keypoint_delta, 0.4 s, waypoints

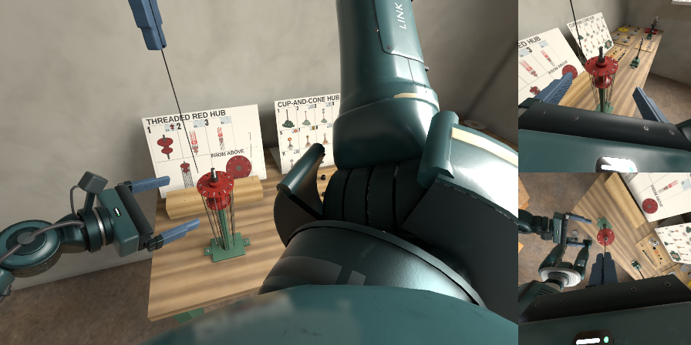R -152 80 371, 4 100 1, 24 -1 97, 1. L -163 345 285, 67 34 66, 63 21 -75, 110. Base. Head -55 43. Camera 659, 0 68 73, 100 0 0

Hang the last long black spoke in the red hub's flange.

R501513490503499504497500496 L500500500 B500500500 E500500
